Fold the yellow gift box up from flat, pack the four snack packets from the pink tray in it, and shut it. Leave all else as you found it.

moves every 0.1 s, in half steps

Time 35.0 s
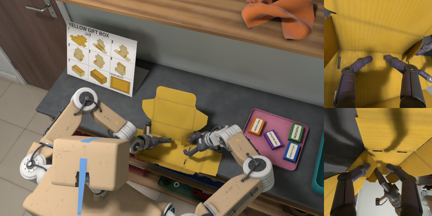C556 R489838428437574524464500407037t500474646i500528647e547762360 L464844439551574545586461467030t500526646i500480645e397753435

R460510528500500498500 Li500485505
R480504514 Li500484505
Li500483505
Rt500498501 Li500482505
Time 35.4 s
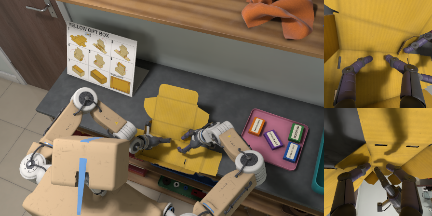C556 R484840431438575524464500407037t500474646i500528647e543764364 L464844439551573545586460467030t500526646i500479645e397753435

Li500481505
R504496496 Li500480505
R528490480500500502500t500498500
R554486466500500504500 Li500479504
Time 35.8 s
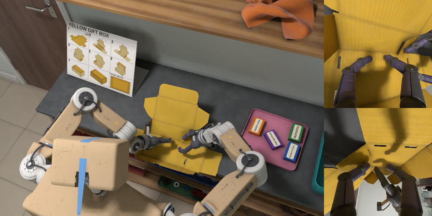C556 R486839430437574524464500407038t500473647i500528647e544763362 L464844439551573544586460467030t500526646i500479646e397753435

R576490460502500506500 Li500478504
R582496462504500508500 Li500477504
R588500464504500508500t500501500 Li500477504
R582502458502498506500 Li500476504
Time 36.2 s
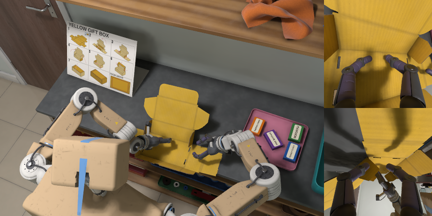C556 R503838422434570526464501407039t500471646i500528647e553763351 L464843439551573545586460467031t500526646i500478646e397752435

R542510440502496504500e526496454 Li500476504
R500518424506494502500 Li500475504
R476522414508494502500 Li500475504
R468522418508494502500 Li500474504
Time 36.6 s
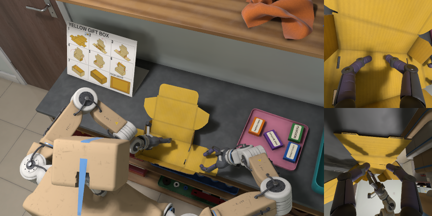C556 R507842407432568527467504406038t500472646i500528647e559764338 L464843439551573545586460467032t500526646i500478646e397752435

R458518438508492502500
R450510462508492500500 Li500473504
R444500494510490498500 Li500473504
R448488522512488494500 Li500472504
